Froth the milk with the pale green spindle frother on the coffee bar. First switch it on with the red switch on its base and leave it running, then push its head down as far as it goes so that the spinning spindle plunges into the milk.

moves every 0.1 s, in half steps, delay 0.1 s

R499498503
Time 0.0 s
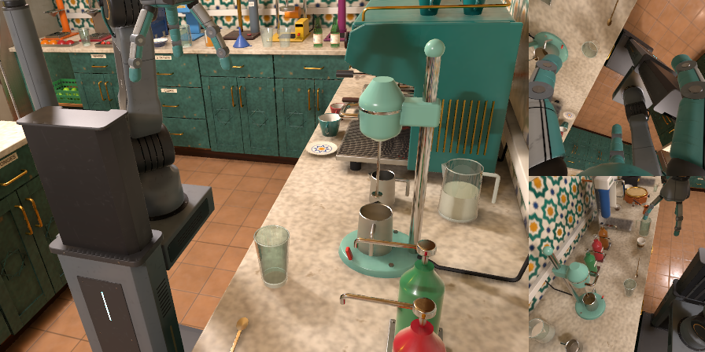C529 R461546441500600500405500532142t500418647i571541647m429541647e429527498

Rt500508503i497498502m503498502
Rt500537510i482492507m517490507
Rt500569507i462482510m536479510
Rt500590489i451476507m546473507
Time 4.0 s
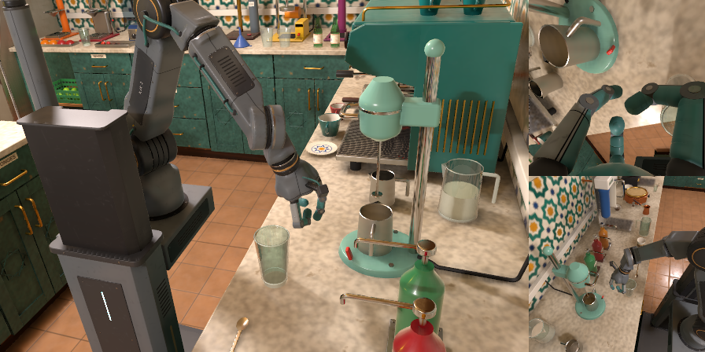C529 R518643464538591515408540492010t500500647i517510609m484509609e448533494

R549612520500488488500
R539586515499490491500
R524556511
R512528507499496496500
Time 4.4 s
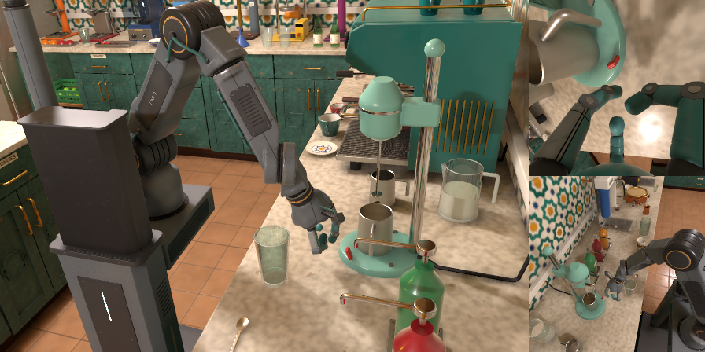C529 R526661467542589518412545487010t500500647i517510609m484509609e461542486

hold
hold
hold
hold
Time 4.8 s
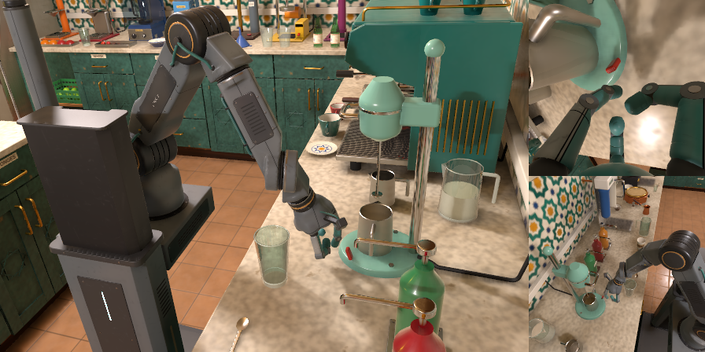C529 R527663467543588518412546486010t500500647i517510609m484510609e463544485

hold
hold
R499496503
R501496504
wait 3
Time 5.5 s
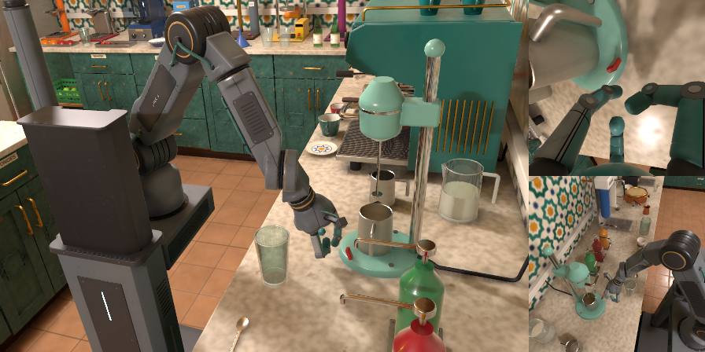C529 R527663467544588518412546486010t500500647i517510609m484510609e463544485

R501500502
R506506498
R516514495
R523516492
R527514490
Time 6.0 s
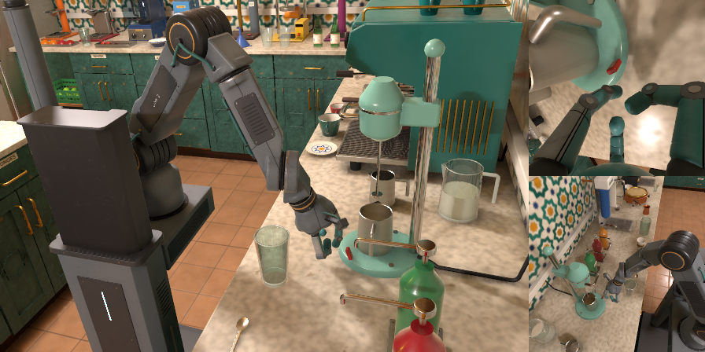C529 R528664467543588518412546486010t500500647i517510609m484509609e464545484

R528512491
R528506491
R526504492
R527504490t500496502
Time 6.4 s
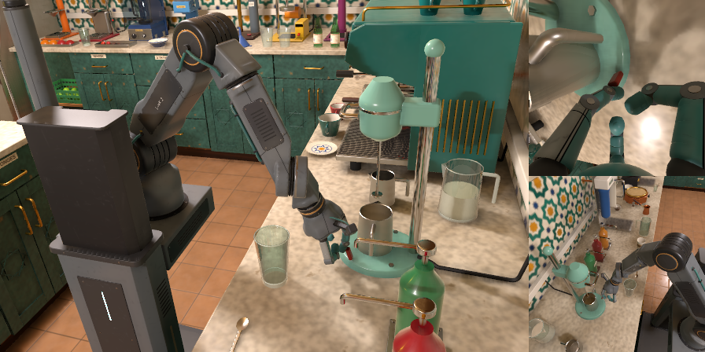C529 R532666466543588518412546486012t500504645i517510609m484510609e467548483

Rt500493504
Rt500492504
Rt500498501
hold
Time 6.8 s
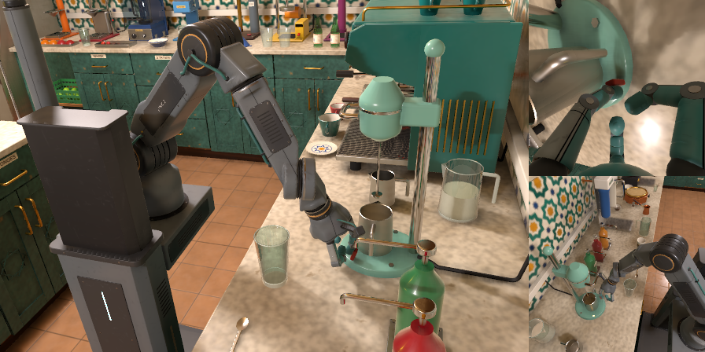C529 R536667464543588518412546486010t500501646i517510609m484509609e469550482

hold
R492484505t500497502
R479466509499502498500
R466432513499504498500
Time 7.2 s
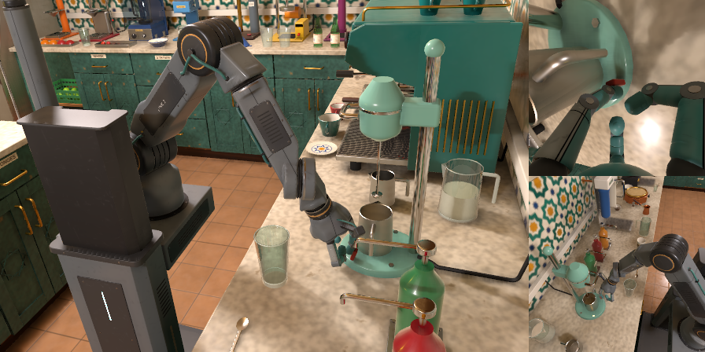C529 R536666464543588518412546486010t500501646i517510609m484510609e469549482

R458400513498508497500t500501500
R459374510498510494500t500501499
R461362506497512492500
R468356502497514492500t500501499
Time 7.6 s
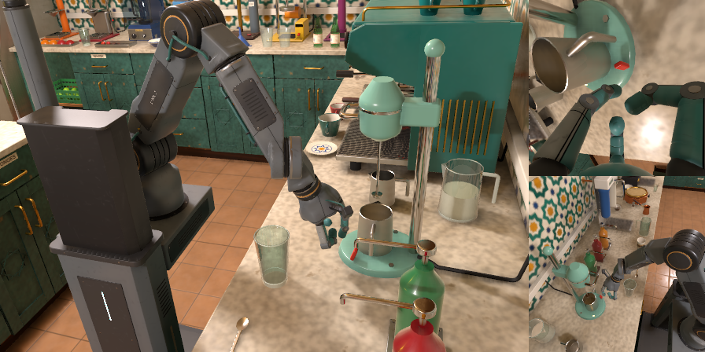C529 R530653466546587516413548489010t500499647i517510609m484510609e459540489

R474354500497514492500
R482352498496514491500
R486350497496514491500
R489350498496514491500
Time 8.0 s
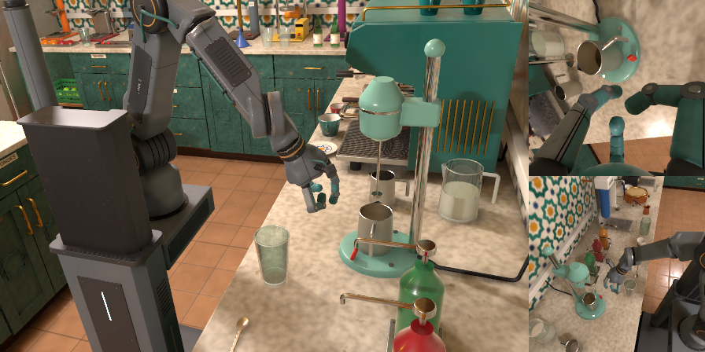C529 R526629465551585510415552495010t500500647i517510609m484510609e444530499

R492350498497514492500
R497350499497514492500
R502350503497512492500
R512352507497510492500
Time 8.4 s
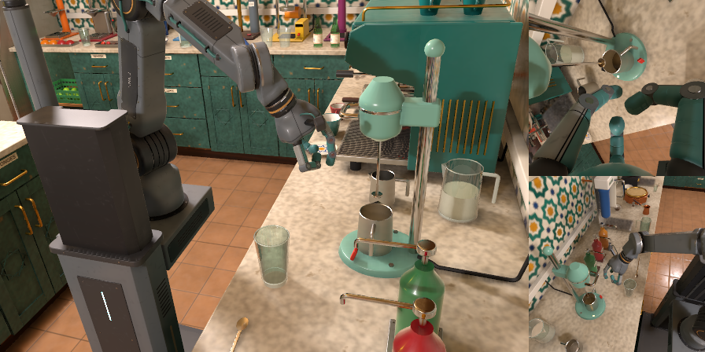C529 R524605464556583504417556500010t500500647i517510609m484510609e432525508

R518352510497510495500
R528354513498508497500
R540358517498506497500
R552364521
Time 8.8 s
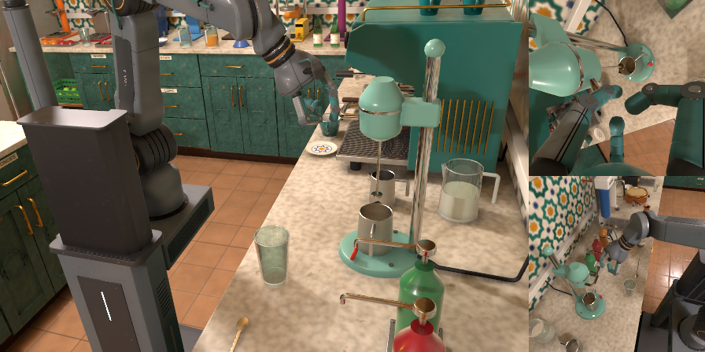C529 R527581465559581500419559504010t500500647i517510609m484510609e428524513

R565374527
R579398532501502497500
R588430536
R592472538
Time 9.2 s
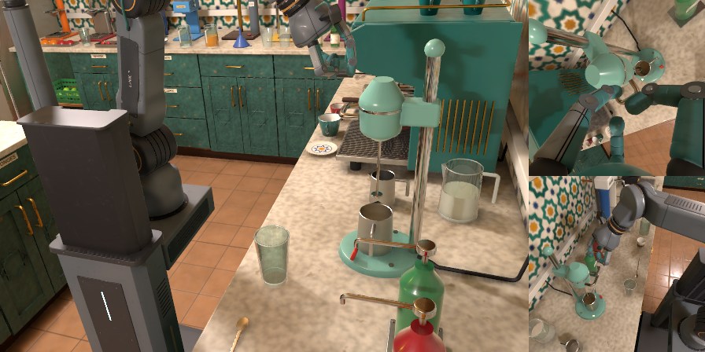C529 R536561469559580498420559505010t500500647i517510609m484509609e434525511

R588508536
R565540527
R540558517
R517562508
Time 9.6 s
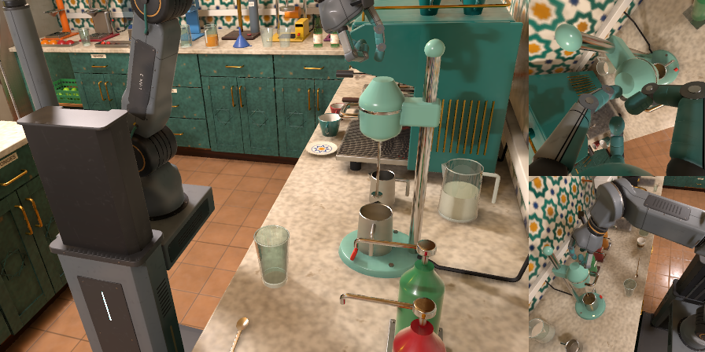C529 R550559474560580498420560506010t500500647i517510609m484509609e444528509

R505558504
R499558503
R499566503
R499578503
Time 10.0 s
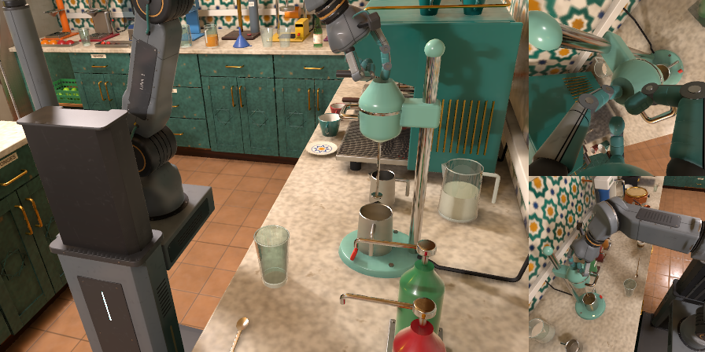C529 R552569475560580498420560505010t500500647i517510609m484509609e444528509

R499588503
R499592503
R499594503
R499588503
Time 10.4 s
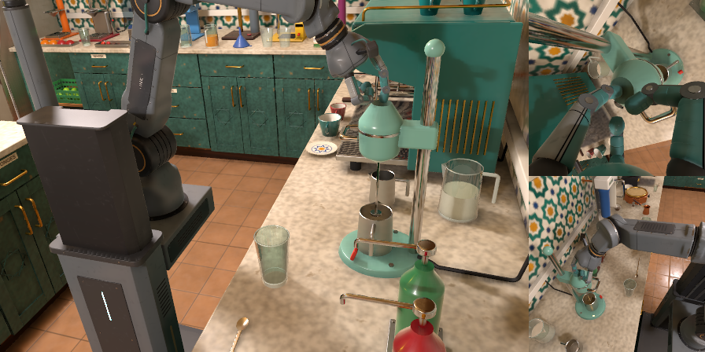C529 R552581475561580498421561505010t500500647i517510609m484509609e443528510

R499578503
R498564501
R498552501t500501500
R500542500
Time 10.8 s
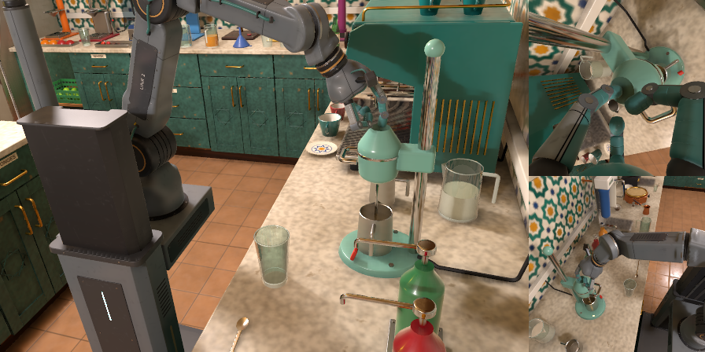C529 R552594475560580498421560505010t500499647i517510609m484509609e445528509

R501534502
hold
hold
Rt500503499
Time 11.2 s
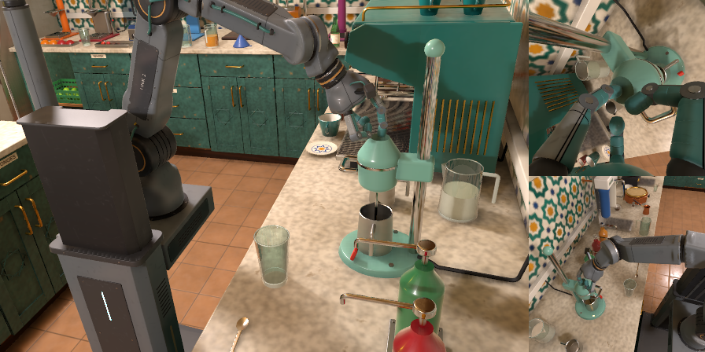C529 R552599475561579498421561505010t500499647i517510609m484510609e446528509

R503514501
hold
hold
R501500502t500504498
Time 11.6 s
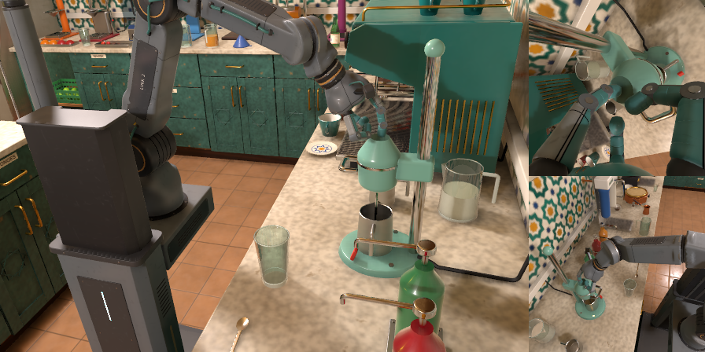C529 R552599475561579498421561505011t500498648i517510609m484510609e445528509

R498482501
R484448505t500505498
R464414507
R437398513t500499500
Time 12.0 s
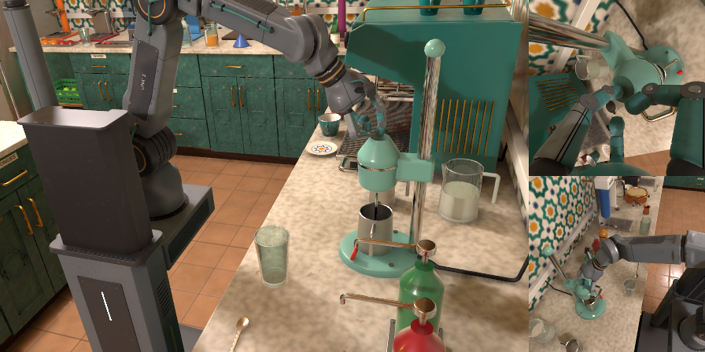C529 R552597475560580498420560505011t500502646i517510609m484510609e445528509

R416402517t500497501
R399416521
R394432521
R408452517
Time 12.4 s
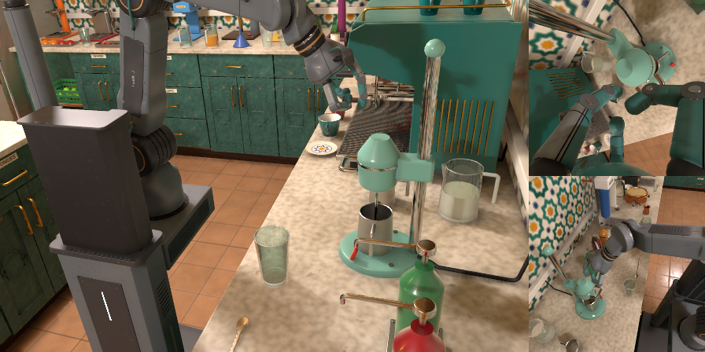C529 R540581477560580498421560506010t500500646i517510609m484510609e432524514

R432468513
R461484509
R482492505
hold
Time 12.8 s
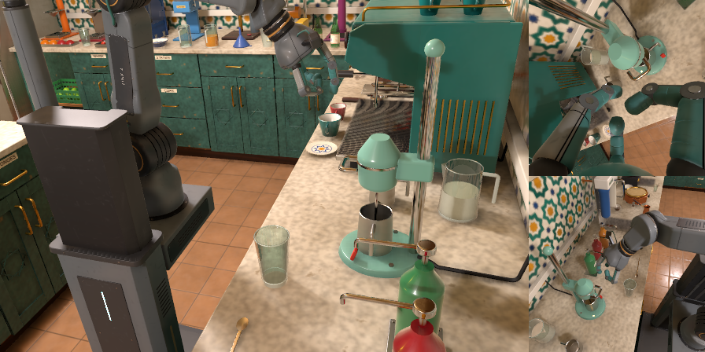C529 R527575479561580498421561506010t500500647i517510609m484510609e421523519

hold
hold
hold
Rt500498501i500500502m499500502
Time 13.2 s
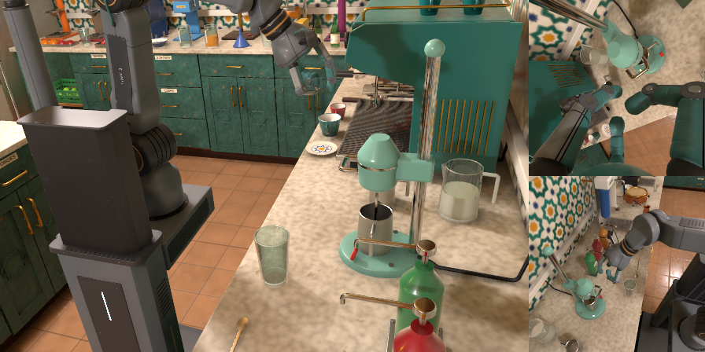C529 R526574479560580498420560505010t500500647i517510609m484510609e421523520

Rt500481506i505503516m494503516
Rt500459509i524514535m476514535
Rt500432502i545526535m455526535
Rt500439494i547527520m453528520
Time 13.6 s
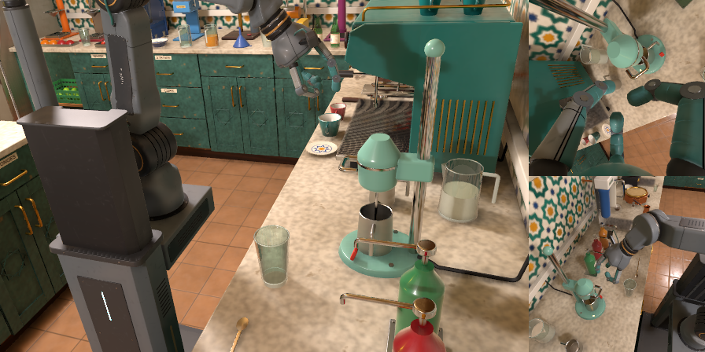C529 R526574479560580498420560506032t500481653i523513627m477513627e421523520

hold
Rt500483494i514508498m486508498
hold
Rt500497499
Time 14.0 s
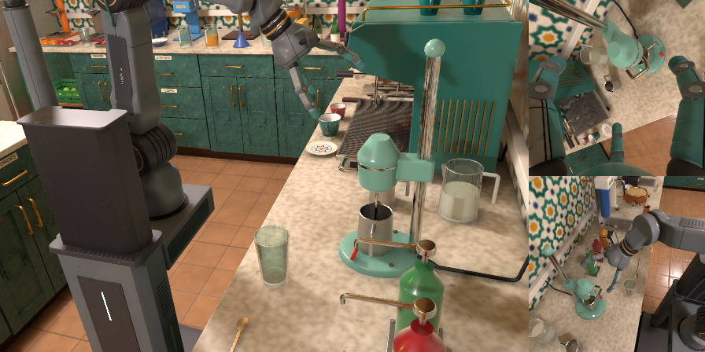C529 R526574479560580498420560506142t500421648i569540647m431540647e421523520

hold
hold
hold
hold
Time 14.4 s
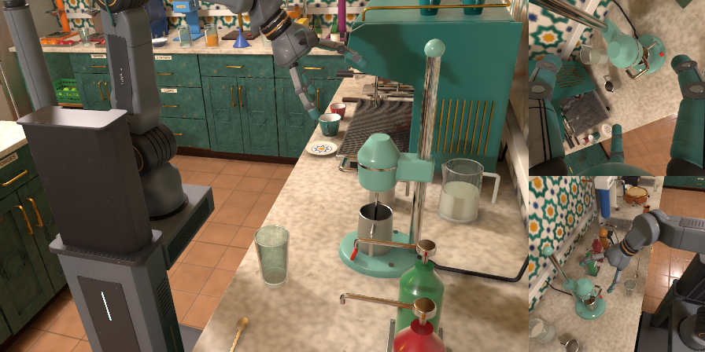C529 R526574479560580498420560506142t500418647i570540647m430541647e421523520

hold
hold
hold
hold
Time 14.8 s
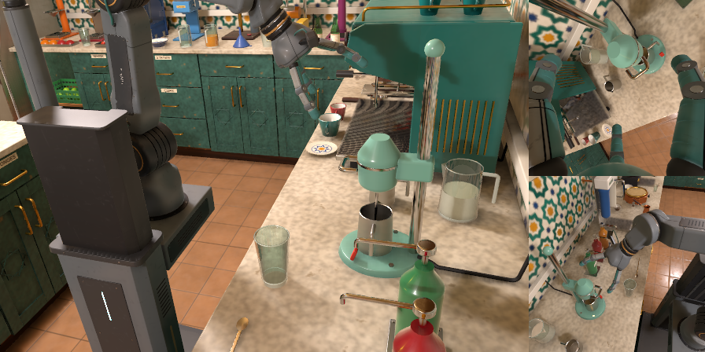C529 R526574479560580498420560506142t500418647i570541647m430541647e421523520

hold
hold
hold
hold
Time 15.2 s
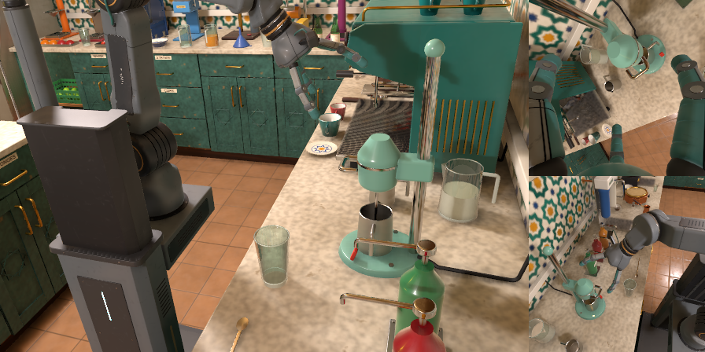C529 R526574479560580498420560506142t500418647i570541647m430541647e421523520

hold
hold
hold
hold
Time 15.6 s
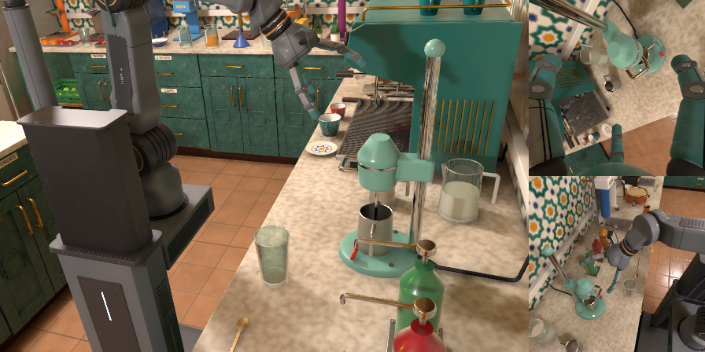C529 R526574479560580498420560506142t500418647i570541647m430541647e421523520

done
